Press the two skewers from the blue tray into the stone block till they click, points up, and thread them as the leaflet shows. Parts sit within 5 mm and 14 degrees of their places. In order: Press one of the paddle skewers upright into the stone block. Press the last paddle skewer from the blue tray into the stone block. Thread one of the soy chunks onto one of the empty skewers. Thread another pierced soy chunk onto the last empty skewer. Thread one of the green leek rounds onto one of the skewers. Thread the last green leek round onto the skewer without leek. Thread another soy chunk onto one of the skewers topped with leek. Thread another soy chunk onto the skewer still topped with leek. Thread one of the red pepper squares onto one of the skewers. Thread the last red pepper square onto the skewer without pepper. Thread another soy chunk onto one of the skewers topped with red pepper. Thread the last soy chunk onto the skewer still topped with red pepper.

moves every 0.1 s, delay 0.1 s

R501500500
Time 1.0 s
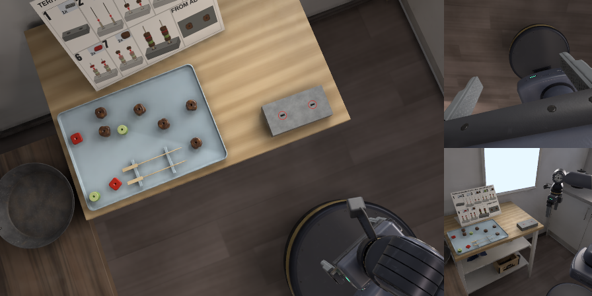C583 R562681225500600500577500564110e632617178

B502502500
B508507500
B515515500
R498500501 B523522500
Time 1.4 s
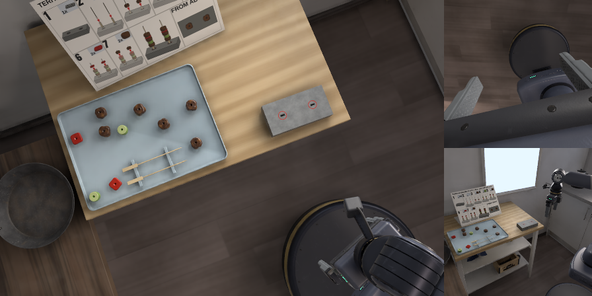C583 R560681225500600500577500564110e631617178

B530528500
B535534500
B540539500
B544542501
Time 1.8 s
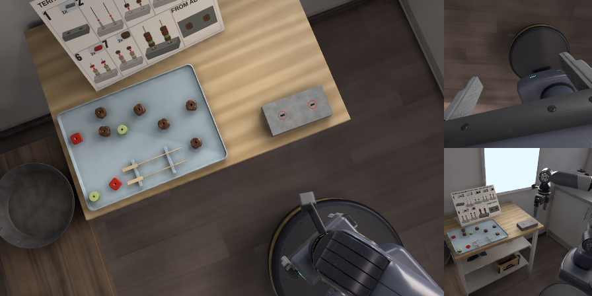C583 R540681227500600500577500564110e613617180

B548545501
B548546500
B547545500
B547545500
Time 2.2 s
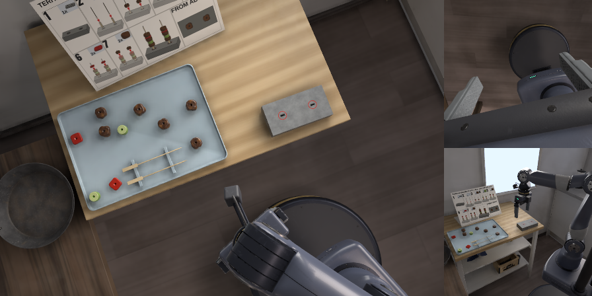C583 R512681230500600500577500564110e585617183

B543541500
B541539501
B536534501
B530528500
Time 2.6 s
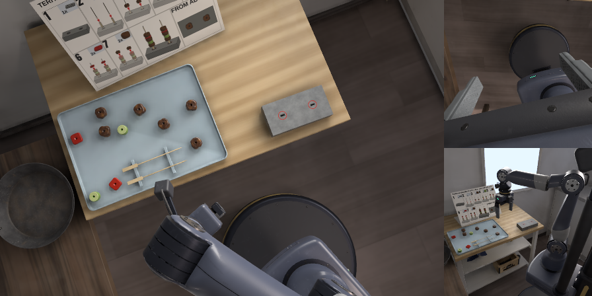C583 R485681232500600500577500564110e559617185

B523522500
B516515500
B507507500
hold
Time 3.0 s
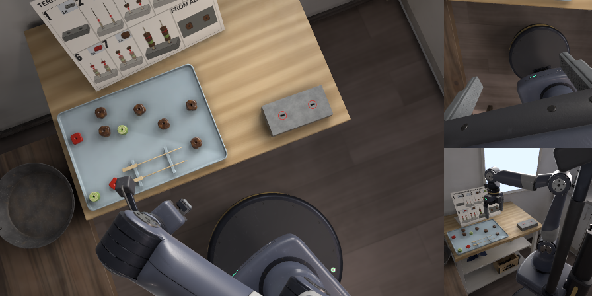C583 R473681234500600500577500564110e544617187

hold
hold
hold
hold
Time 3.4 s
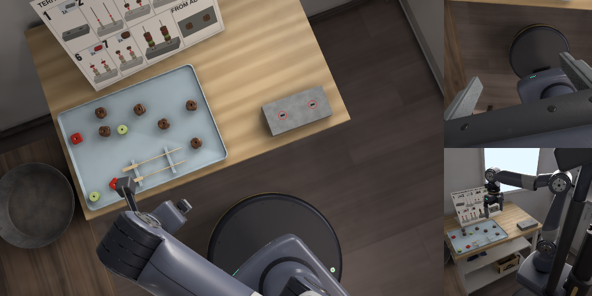C583 R473681234500600500577500564110e543617187

hold
R501501500
R501506500e500506500
R501513500e500514500
R501519500e500520500
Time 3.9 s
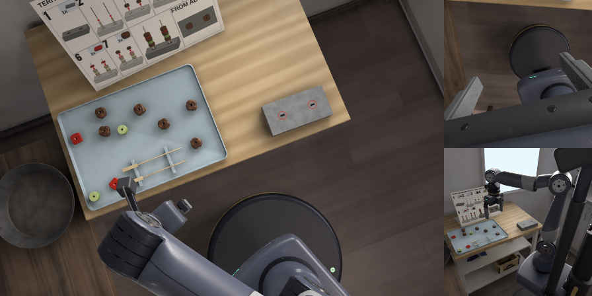C583 R473682234500600500577500564110e543618187

R500522500e500521500
R500525501e499521500
R501524501e500520500
R501520500e500520500
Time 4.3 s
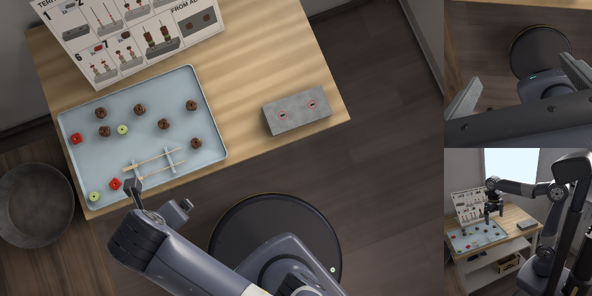C583 R473692234500600500577500564110e543627187

R501518500e500520500
R500519500e500520500
R501521500e500520500
R501520500e500520500
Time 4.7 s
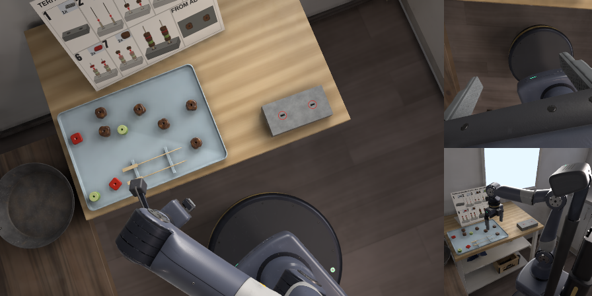C583 R473703234500600500577500564110e543636187

R501519501e500520500
R500518501e500520500
R500519500e500520500
R501520500e500520500
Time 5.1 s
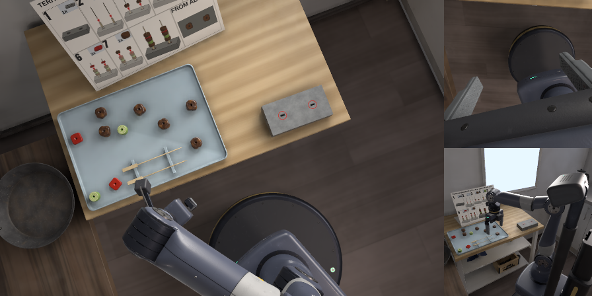C583 R473711234500600500577500564110e543645187

R501520500e500520500
R501518500e500520500
R500514500e500520500
R500507500e500514500
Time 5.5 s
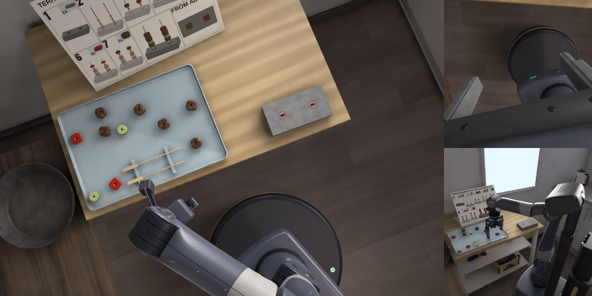C583 R473720234500600500577500564110e543654187

hold
hold
hold
hold
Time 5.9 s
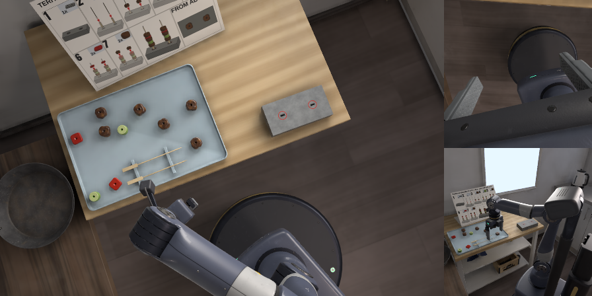C583 R473721234500600500577500564110e543657187

hold
R499503505499501500460
R496506509498503500460
R494508512496509501460
R493509513494514502460
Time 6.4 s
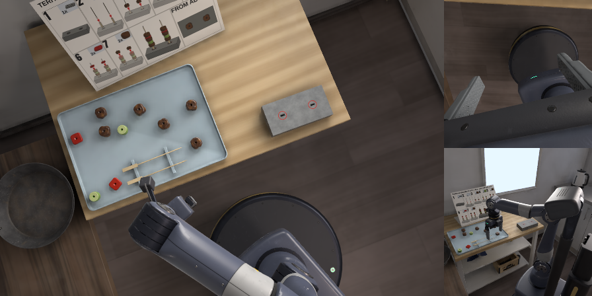C583 R472722236500600498578501563100e541657188

R493508512492515502460
R494507510492516502460
R495507509492517502460
R494507509492517502460
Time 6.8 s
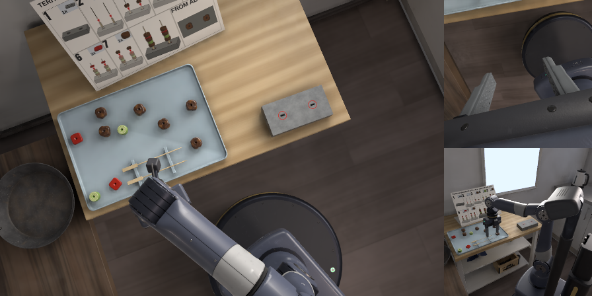C583 R469726241496599488590509543064e536658193

R494506510493516502500
R494506510492516502500
R494506509492516502500
R494506509492516502500
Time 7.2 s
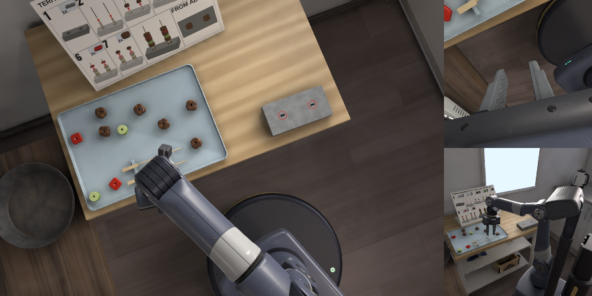C583 R466729245488597478597516517028e532659199

R494505510492516502500
R494506510493516502500
R494506510493516503500
R494506509492517503500
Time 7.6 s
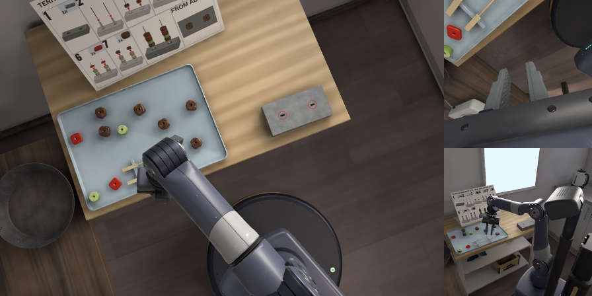C583 R463731249479593470598519491024e530660203

R493505510492516502500
R493505510492516502500
R493505510492516502500
R494506510492516502500
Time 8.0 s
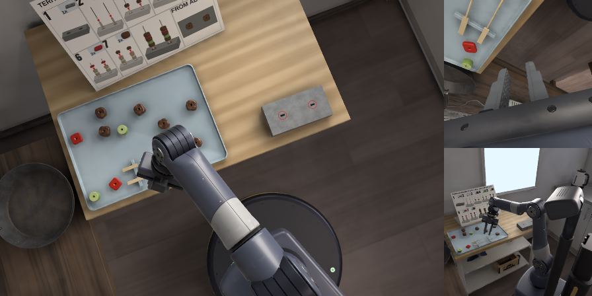C583 R460734254468588466591520465024e528661208

R493506510492516502500
R494505511492516502500
R494505511492517502500
R493505511493516502500
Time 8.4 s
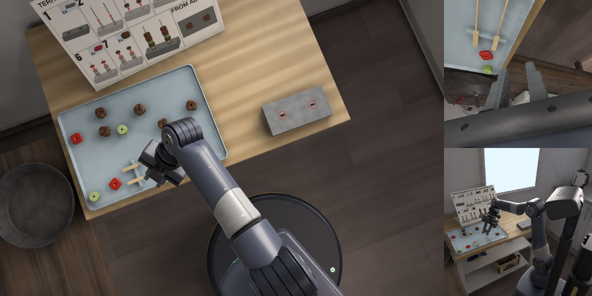C583 R457737259457583464579516441024e527663212

R493505510493516502500
R494506511492517502500
R494505511492516503500
R493506512492516503500
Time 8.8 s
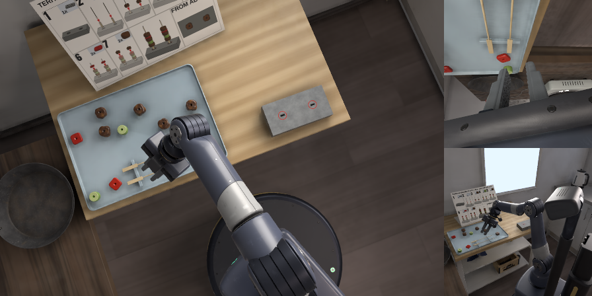C583 R454739263445577467561510421024e527664215

R493507513493516502500
R493507515493515502500
R493507514495510501500
R495506511498505500500
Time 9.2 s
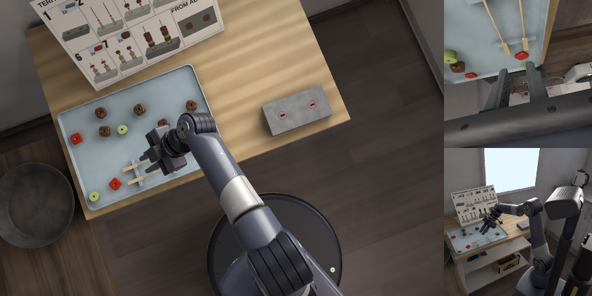C583 R451742269437572472543503410024e526665218

R497503506
hold
R501499499500500501500
R501499499
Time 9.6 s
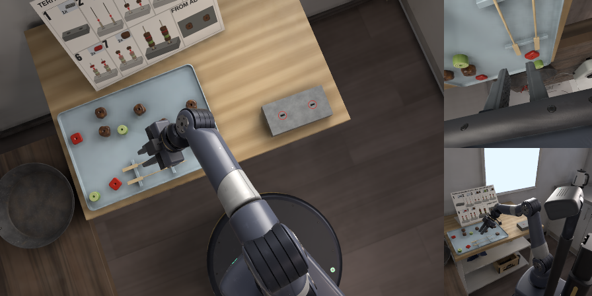C583 R449744273434571475536500407024e525666221

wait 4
R501499499
hold
hold
hold
R497504499500500500494
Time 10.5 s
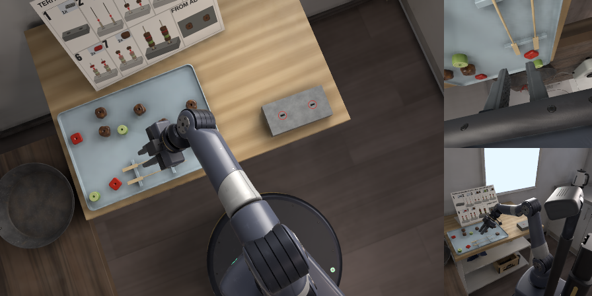C583 R449744273434570474536500407024e525666221

R494510497
R489518495500501500500
R487524495
R490523496
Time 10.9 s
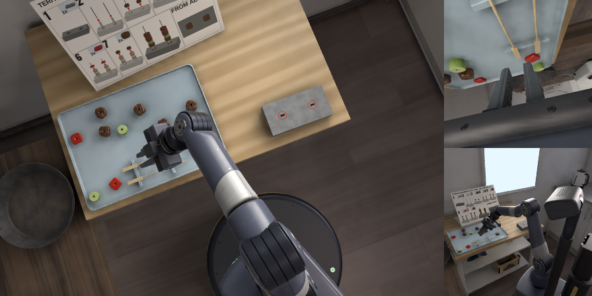C583 R446748272434571475535500406018e523667222

R495519498
R498515499
R500511500
R501506500
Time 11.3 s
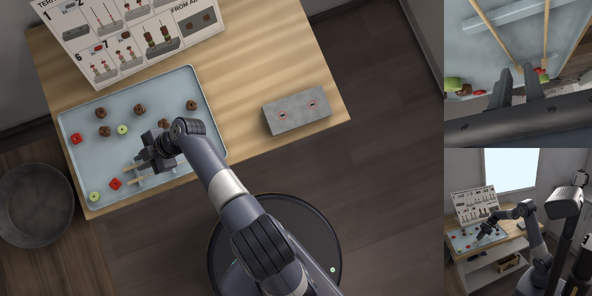C583 R443757271434571475535500406018e520670225

hold
R501500499
hold
R500499500500500500496
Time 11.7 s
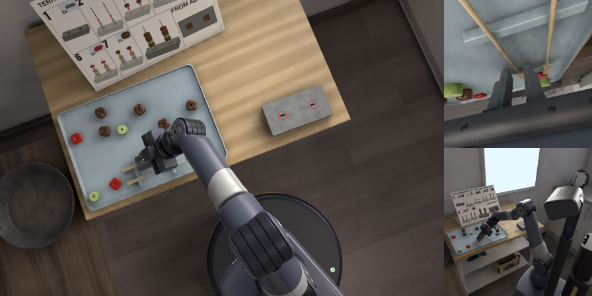C583 R443759271434571475535500406018e519670226

hold
R501499499500500500496
hold
R501499500500500500497
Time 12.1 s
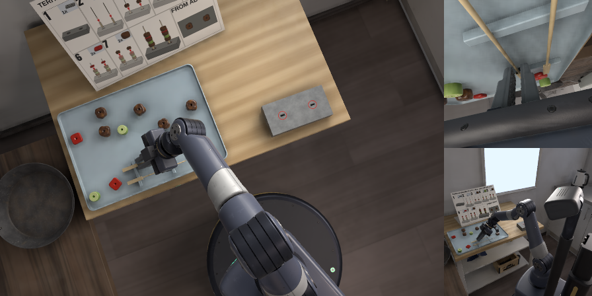C583 R443759271434571475535500406010e519670226

hold
R501500500500500500497
hold
hold
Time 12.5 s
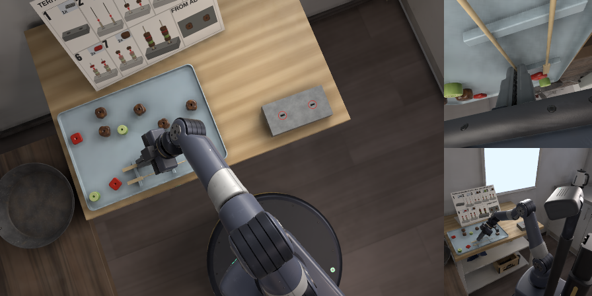C583 R443759271434571475535500406002e519670226

hold
R500493500
R501485500500500500506
R502473500
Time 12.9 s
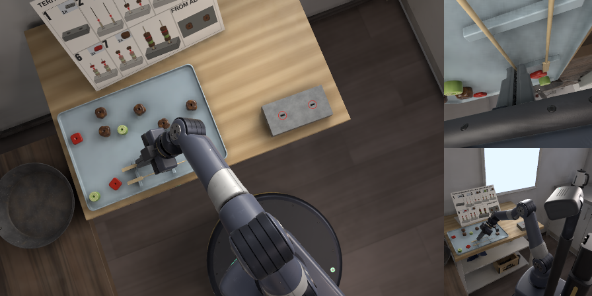C583 R443757271434571475535500406002e520670225

R506463501501499500500
R519461505504497498500
R531466509508494497500
R536476510511492495500
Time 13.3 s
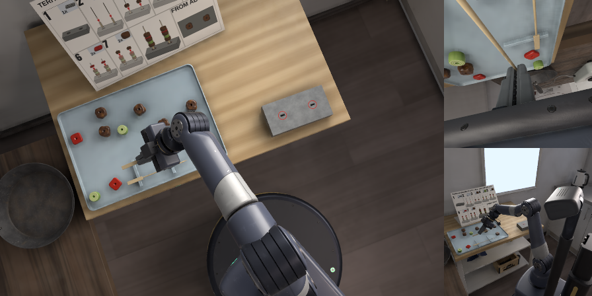C583 R449742272436573476538503407002e524666220

R535485510513490494500
R533491510513489494500
R532494510513490494500
R533495511514490493500
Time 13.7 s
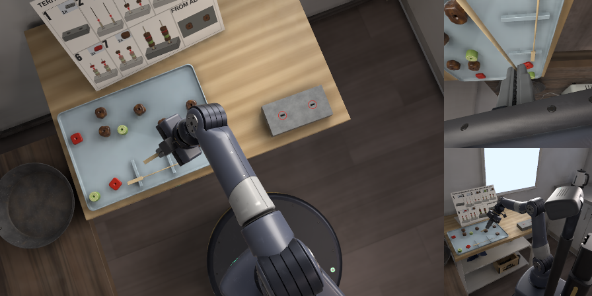C583 R462737276444581481550515415002e530663215

R533496510514489493500
R533497510513489494500
R533498511513490494500
R533498511514490493500
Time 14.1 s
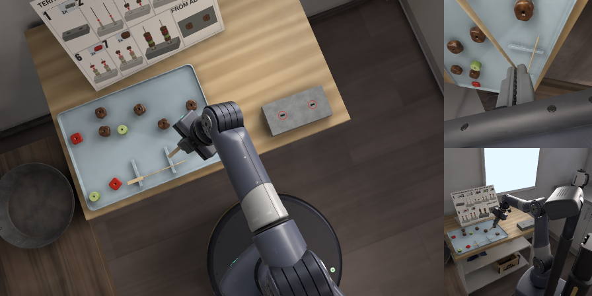C583 R478735281456589492567526430002e535661210

R533498511514490493500
R532498511514490494500
R532498511514490494500
R533497511514490493500
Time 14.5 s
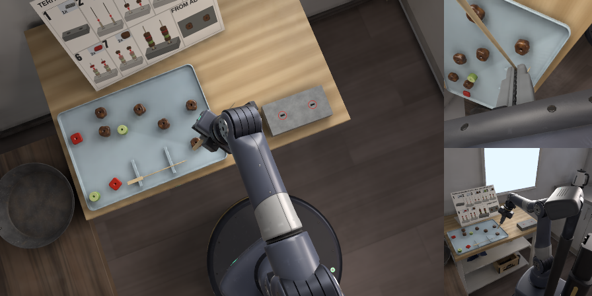C583 R493734286465594505579532448002e538659205

R533497511514490493500
R532498511513490494500
R532498512513490494500
R532497512514489493500
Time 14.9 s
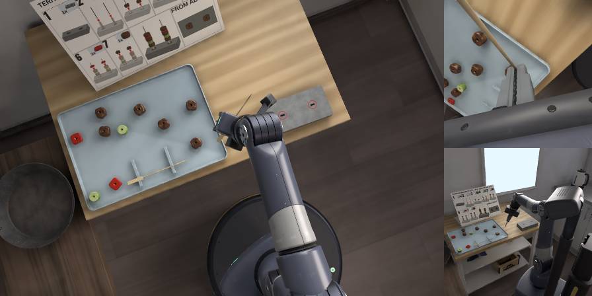C583 R507733290472594520589533468002e542658199

R531497511514490493500
R532498511513490494500
R532498512513490494500
R531498512514490493500
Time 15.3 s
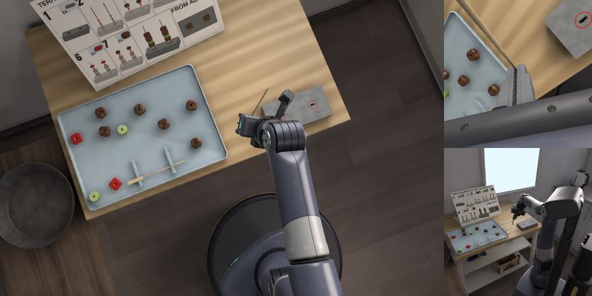C583 R521732295477591535595528489002e544658194

R531498511514490493500
R532499511514490494500
R532500511514489494500
R531500511514489493500
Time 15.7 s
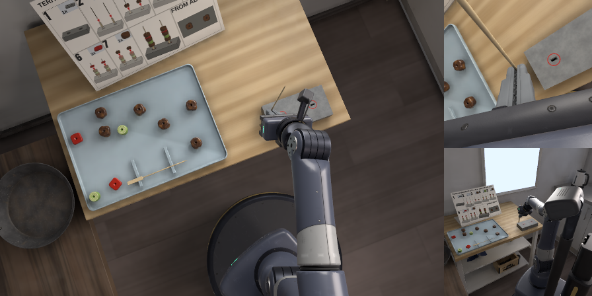C583 R533732299479585548598520507002e545657190

R532501512514490493500
R535504513514490494500
R539505513513490494500
R541508513509493495500
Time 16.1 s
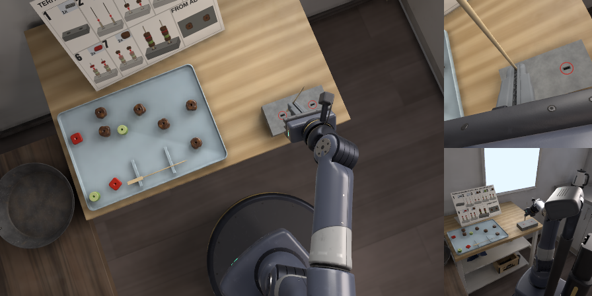C583 R550733305477574563596506528002e546657191

R537510512505497497500
R527510509
R516507505
R507503502
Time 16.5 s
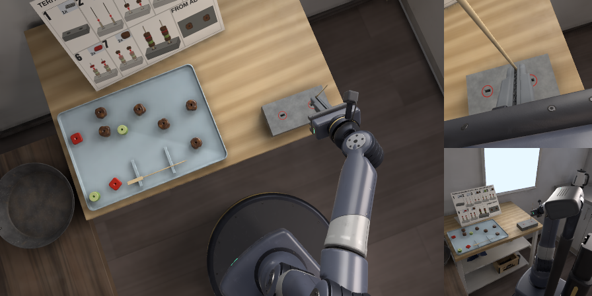C583 R564737309477571567595500532002e550658199

R502501500
hold
hold
R500500500500499500500
hold
